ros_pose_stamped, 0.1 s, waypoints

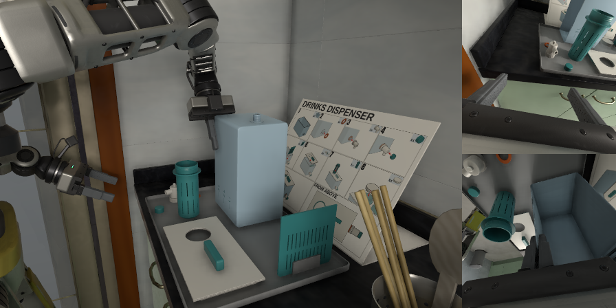R 479 -47 1007, -12 -47 -88, 97 -25 0, 3. L 263 151 880, 83 -32 -45, -36 -93 0, 110. Base. Camera 59 -656 1205, 58 76 -29, 80 -60 -1
right_pose: {position: {x: 0.4789, y: -0.0472, z: 1.0070}, orientation: {x: 0.764, y: 0.595, z: -0.197, w: 0.151}}
right_gripper: {position: 0.0029}
left_pose: {position: {x: 0.2631, y: 0.1515, z: 0.8797}, orientation: {x: 0.838, y: -0.156, z: 0.514, w: 0.096}}
left_gripper: {position: 0.1100}
base: {forward: 0.0000, left: 0.0000, turn_left: 0.000}

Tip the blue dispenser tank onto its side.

right_pose: {position: {x: 0.4788, y: -0.0470, z: 1.0030}, orientation: {x: 0.763, y: 0.595, z: -0.197, w: 0.156}}
right_gripper: {position: 0.0000}
left_pose: {position: {x: 0.2628, y: 0.1507, z: 0.8795}, orientation: {x: 0.838, y: -0.156, z: 0.514, w: 0.096}}
base: {forward: 0.0001, left: 0.0000, turn_left: 0.000}
